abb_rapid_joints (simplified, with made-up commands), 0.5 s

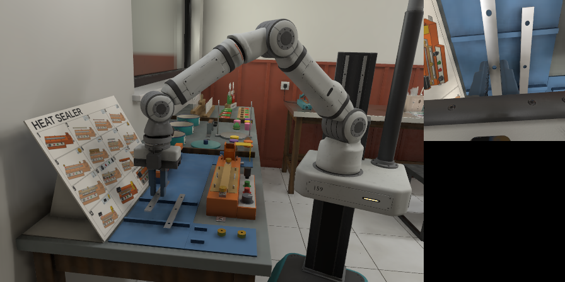R joints 38 45 78 0 56 -59, 564 -397 856, 0 0 -100, -35 94 0, 15. Torso joints 428. Base. Camera 1154 49 1201, -86 -43 -27, -45 89 3
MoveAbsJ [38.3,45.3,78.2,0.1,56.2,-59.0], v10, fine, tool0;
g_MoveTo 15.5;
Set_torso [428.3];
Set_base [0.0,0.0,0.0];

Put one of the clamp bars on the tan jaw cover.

MoveAbsJ [41.1,26.5,107.8,0.2,45.6,-61.8], v300, fine, tool0;
g_MoveTo 0.1;
